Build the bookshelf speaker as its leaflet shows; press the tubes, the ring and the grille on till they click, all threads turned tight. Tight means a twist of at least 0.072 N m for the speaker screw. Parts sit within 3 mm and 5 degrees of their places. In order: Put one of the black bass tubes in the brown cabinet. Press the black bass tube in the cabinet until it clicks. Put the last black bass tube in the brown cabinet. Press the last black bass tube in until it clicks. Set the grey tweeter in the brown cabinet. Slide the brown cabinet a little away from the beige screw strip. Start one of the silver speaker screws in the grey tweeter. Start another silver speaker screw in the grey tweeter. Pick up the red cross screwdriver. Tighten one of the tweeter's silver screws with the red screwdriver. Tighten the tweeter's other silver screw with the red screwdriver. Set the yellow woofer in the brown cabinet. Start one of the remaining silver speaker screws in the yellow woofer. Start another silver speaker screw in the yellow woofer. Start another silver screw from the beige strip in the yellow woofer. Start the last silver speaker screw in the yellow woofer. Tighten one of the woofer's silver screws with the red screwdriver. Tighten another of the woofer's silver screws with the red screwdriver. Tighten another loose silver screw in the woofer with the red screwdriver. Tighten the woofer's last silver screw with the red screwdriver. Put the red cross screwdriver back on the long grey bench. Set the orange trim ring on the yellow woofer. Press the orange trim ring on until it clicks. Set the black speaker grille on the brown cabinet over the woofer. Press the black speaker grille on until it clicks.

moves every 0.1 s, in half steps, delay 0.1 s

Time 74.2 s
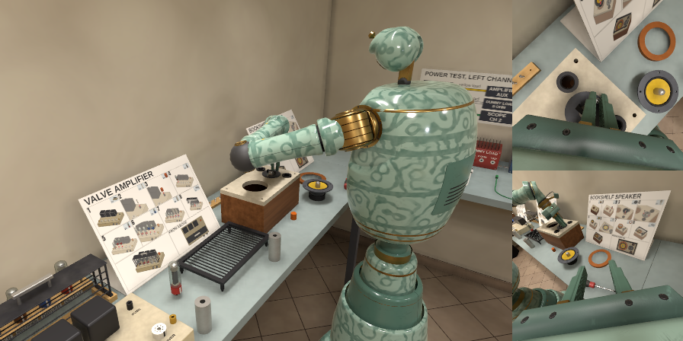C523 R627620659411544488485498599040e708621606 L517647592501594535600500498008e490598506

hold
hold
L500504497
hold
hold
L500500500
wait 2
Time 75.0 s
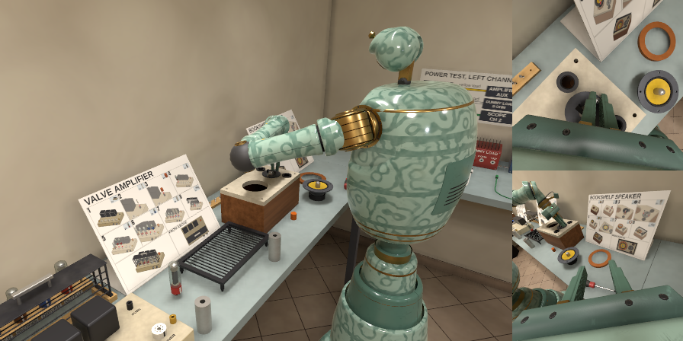C523 R627620659411544488485498599040e708621606 L517647592501594535600500498008e490599506

hold
hold
L499500498500500500509
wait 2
L502498499
hold
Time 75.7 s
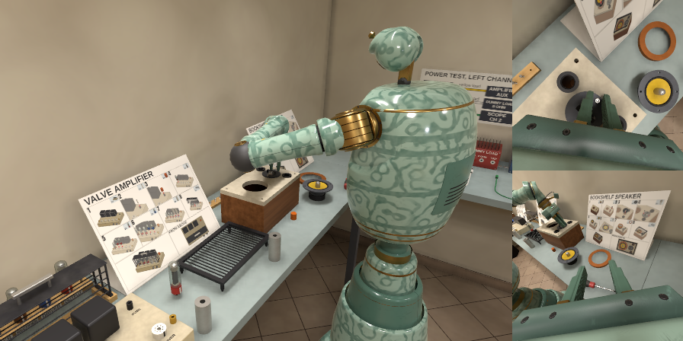C523 R627620659411544488485498599040e708621606 L517647592501594534600500498017e490599506

hold
R491520492508492491500 L499478498
R481542482518480481500 L495454494
R472560474528470471500 L486444483
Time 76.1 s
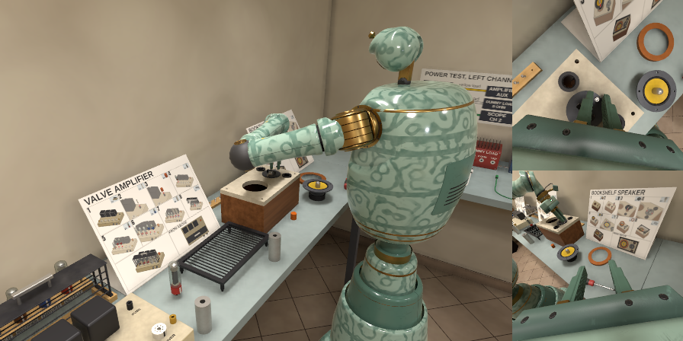C523 R626623658414548486481495598040e708620607 L517644592501594535600500498017e490598506

R467574467534462466500 L474448467500500500514
R467580465533454464500e489462547 L461456450
R467582465530450464500e473466557 L448464434500500500518
R469582466527448463500e459478558 L443470427
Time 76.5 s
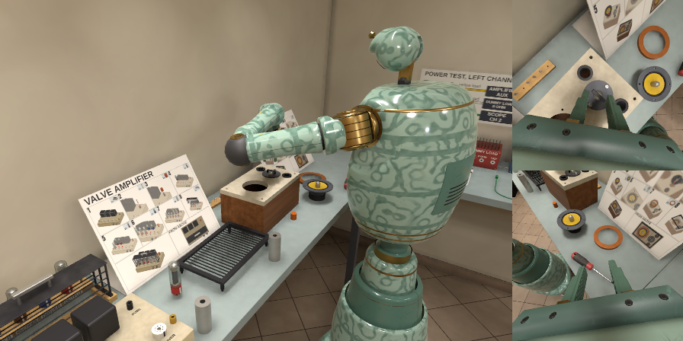C523 R619639651435572476449482584040e708613615 L510633583501594535600500498040e487591498

R470582465523446464500e442494553 L442472429
R471580467520444467500e427506549 L444472432
R471582467515442468500e418514544 L450474435
R474580470511450471500e421520532 L459480448
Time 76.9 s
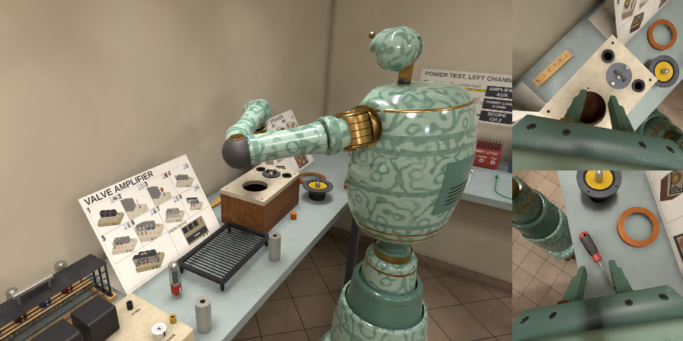C523 R612657644469590469415488552040e696611627 L498627568501594535600500498040e487585480

R477578477506460478500 L472486464
R489566486503476488500 L485492481
R497548492501490494500
R500524497
